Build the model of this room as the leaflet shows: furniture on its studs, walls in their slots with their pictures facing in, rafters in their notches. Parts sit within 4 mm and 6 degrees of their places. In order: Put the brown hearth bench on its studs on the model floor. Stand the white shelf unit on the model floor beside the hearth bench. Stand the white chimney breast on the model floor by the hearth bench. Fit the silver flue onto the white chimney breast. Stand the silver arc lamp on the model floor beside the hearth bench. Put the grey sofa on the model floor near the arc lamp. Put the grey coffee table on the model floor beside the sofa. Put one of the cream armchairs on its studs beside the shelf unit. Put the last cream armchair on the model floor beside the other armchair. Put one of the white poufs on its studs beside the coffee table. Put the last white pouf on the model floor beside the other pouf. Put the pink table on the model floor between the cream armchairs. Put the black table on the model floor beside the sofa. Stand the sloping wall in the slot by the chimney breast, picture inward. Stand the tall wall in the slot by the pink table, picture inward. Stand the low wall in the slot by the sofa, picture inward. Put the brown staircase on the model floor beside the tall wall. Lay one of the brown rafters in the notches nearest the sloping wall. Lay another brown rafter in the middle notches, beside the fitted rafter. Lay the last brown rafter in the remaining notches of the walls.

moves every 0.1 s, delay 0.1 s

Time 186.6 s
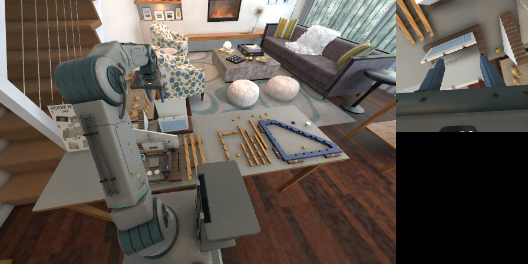C548 R443608408501600501403500526056e446537320 E403549

R512498523500537500500
R512498523500537500500
R512497523501537500500
R513497523501537500500
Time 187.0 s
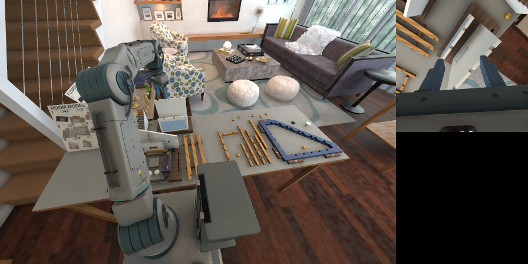C548 R449607418501600500431500572056e444545329 E403549

R512498523501536500500
R512498522500534500500
R509499517500528500500
R507499512500520500500
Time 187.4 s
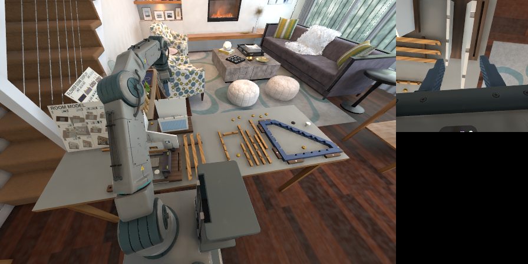C548 R453606427501600500473500596056e446554339 E403549

R503499506501510500500
hold
hold
R500500499500500500500
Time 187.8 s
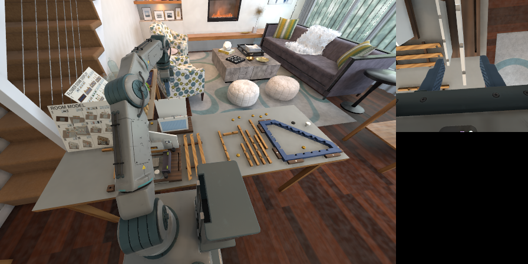C548 R454606428501600501482499598056e447556340 E403549

R500502500500500500478
R500511500
R499522499
R499535500
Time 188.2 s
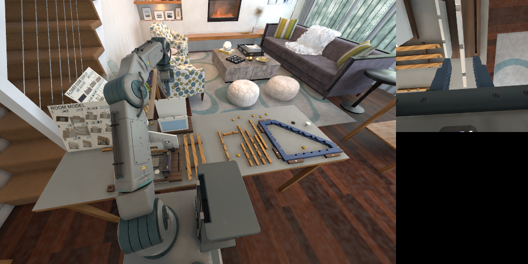C548 R454611428501600501482499598034e446556340 E403549

R500542500
R500541500
R500534499
R500525499
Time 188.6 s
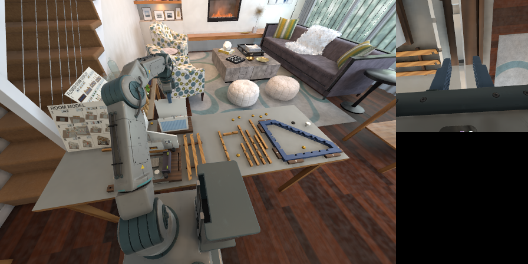C548 R454628428501600501482499598034e443558341 E403549

R500517500
R500508500
hold
hold
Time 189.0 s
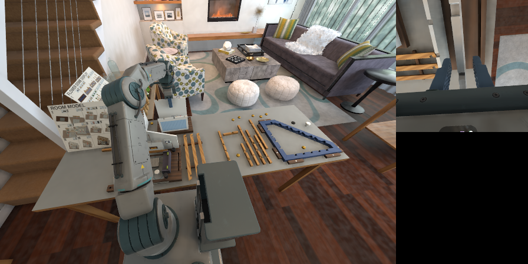C548 R454632428501600501482499598034e443559341 E403549

R500500500500501500466
hold
hold
R500499500
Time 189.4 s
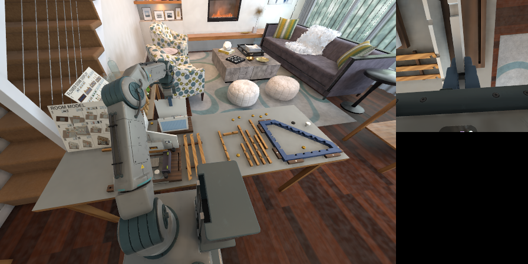C548 R454632428501600501483499599008e443559341 E403549

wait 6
R500491500
R500480499
R501465499
R501451498
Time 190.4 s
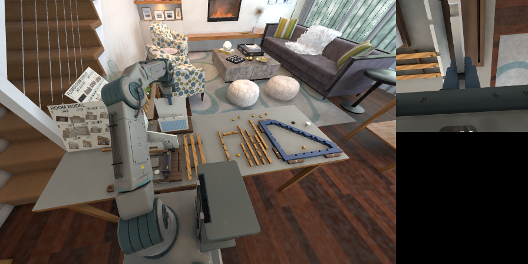C548 R454627428501600501483499599008e444557340 E403549

R501441495
R501437491
R502437483
R504444473
